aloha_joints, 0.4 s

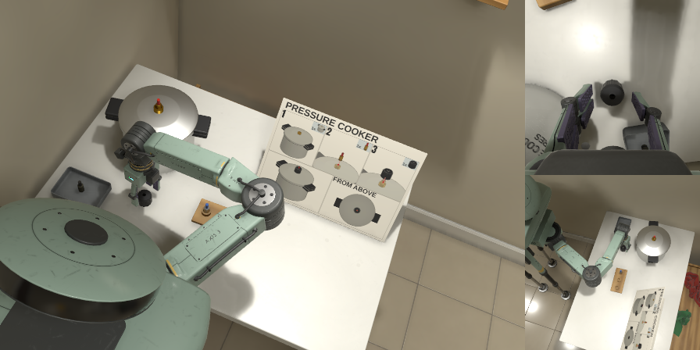R joints 36 101 -95 120 -83 81 6, 611 168 799, 0 -1 -100, -97 23 0, 64. Torso joints 619. Base. Camera -121 -265 2185, 56 9 -83, 35 -93 13
[0.625, 1.758, -1.659, 2.094, -1.451, 1.411, 0.108, 0.53, 0.619, 0.000, 0.000, 0.000]

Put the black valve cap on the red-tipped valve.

[0.620, 1.727, -1.708, 2.093, -1.501, 1.377, 0.113, 0.20, 0.619, 0.000, 0.000, 0.000]
